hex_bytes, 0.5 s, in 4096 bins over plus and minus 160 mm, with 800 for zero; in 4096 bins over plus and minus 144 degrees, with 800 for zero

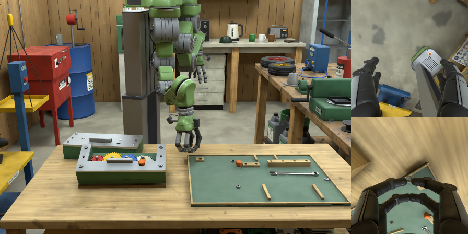R 54 584 1367, 11 99 -7, 54 0 84, 7, tips 18 -12 131, 18 11 131, -18 5 130, -18 -6 130. L 136 519 2381, 0 100 0, 41 0 -91, 126, tips 18 74 147, 18 -74 147, -18 -74 147, -18 74 147. Base. Camera 1498, 0 31 95, 100 0 0

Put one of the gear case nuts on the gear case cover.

A398297157DD8006EFFFF800800800800800800800800800800800800800800800800800800000800800800800800800800800800800800800800800800
